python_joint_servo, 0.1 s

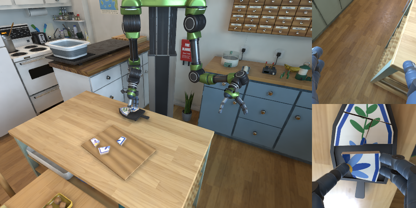R joints -8 -19 130 -16 -71 -156, 406 -205 923, 5 0 -100, -96 28 -5, 48, tips 0 -33 145, 12 33 146, -12 32 146. L joints 44 6 105 61 -106 41, 538 425 988, 75 -4 -66, -9 -99 -5, 126, tips 0 75 145, 12 -74 147, -12 -74 147. Torso joints 682. Base. Camera 1424 -29 1591, -85 -1 -53, -2 100 0
right.servo_j([-0.137, -0.334, 2.263, -0.285, -1.232, -2.716])
right.gripper.move(0.048)
right.move_thumb(0.000, -0.033, 0.145)
right.move_index(0.012, 0.033, 0.146)
right.move_middle(-0.012, 0.032, 0.146)
left.servo_j([0.765, 0.099, 1.826, 1.065, -1.844, 0.724])
left.gripper.move(0.126)
left.move_thumb(0.000, 0.075, 0.145)
left.move_index(0.012, -0.074, 0.147)
left.move_middle(-0.012, -0.074, 0.147)
torso.move(0.682)
base.move(0.000, 0.000, 0.000)

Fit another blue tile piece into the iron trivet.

right.servo_j([-0.127, -0.321, 2.241, -0.255, -1.263, -2.758])
right.gripper.move(0.034)
right.move_thumb(0.000, -0.019, 0.142)
right.move_index(0.012, 0.021, 0.144)
right.move_middle(-0.012, 0.021, 0.144)
left.servo_j([0.766, 0.097, 1.828, 1.066, -1.845, 0.723])
